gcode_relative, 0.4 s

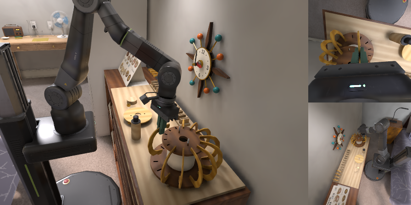R 417 -305 196, -10 -2 -100, -26 96 1, 5. Base. Camera 196 -855 655, 28 82 -49, 95 -31 4

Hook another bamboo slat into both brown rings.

G91 G1 X-12.0 Y-39.1 Z-27.2 A-0.1 B-0.1 C-2.3 S0.0
